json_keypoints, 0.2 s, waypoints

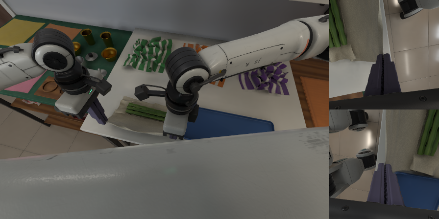R 271 -51 890, -11 4 -99, 94 -33 -12, 2. L 348 185 889, -11 4 -99, -94 33 12, 2. Base. Head -6 62. Camera 134 -7 1327, 47 -5 -88, -10 -99 0
{"right": {"points": [283.9, -55.4, 1009.3, 260.6, -47.2, 891.3, 281.1, -54.4, 888.8]}, "left": {"points": [360.9, 181.0, 1008.1, 337.5, 188.8, 890.2, 357.8, 181.6, 887.7]}, "base": [0.0, 0.0, 0.000], "head": [-0.104, 1.083]}

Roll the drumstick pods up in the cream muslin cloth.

{"right": {"points": [314.1, -64.1, 1037.4, 295.0, -58.2, 918.5, 317.1, -65.9, 916.9]}, "left": {"points": [391.7, 171.3, 1037.6, 374.2, 177.3, 918.6, 393.0, 170.6, 917.2]}, "base": [-0.5, 0.0, 0.000], "head": [-0.103, 1.081]}
